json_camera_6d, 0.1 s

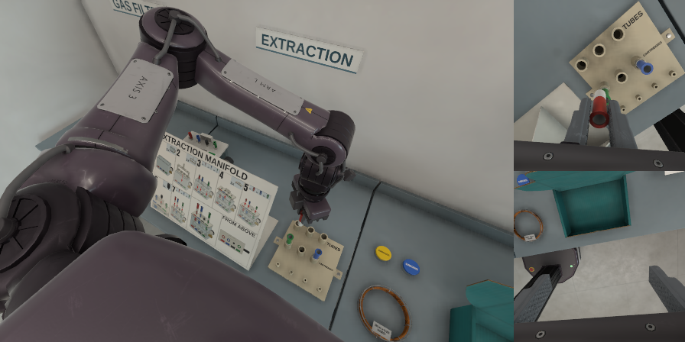R 567 246 121, 0 61 79, 81 46 -36, 110. L 124 119 603, 1 61 79, 25 76 -60, 19. Base. Head 36 52. Camera 726, 0 -62 -79
{"right": {"position": [0.567, 0.246, 0.121], "rotation": [0.587, -0.638, 0.498, 0.810, 0.463, -0.361], "gripper": 0.110}, "left": {"position": [0.124, 0.119, 0.603], "rotation": [0.967, -0.204, 0.149, 0.253, 0.763, -0.595], "gripper": 0.019}, "base": [0.000, 0.000, 0.000], "head": [0.628, 0.907]}

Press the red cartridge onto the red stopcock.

{"right": {"position": [0.566, 0.246, 0.122], "rotation": [0.587, -0.638, 0.499, 0.810, 0.462, -0.362], "gripper": 0.110}, "left": {"position": [0.108, 0.060, 0.609], "rotation": [0.966, -0.208, 0.155, 0.260, 0.762, -0.593], "gripper": 0.000}, "base": [0.000, 0.000, 0.000], "head": [0.626, 0.906]}
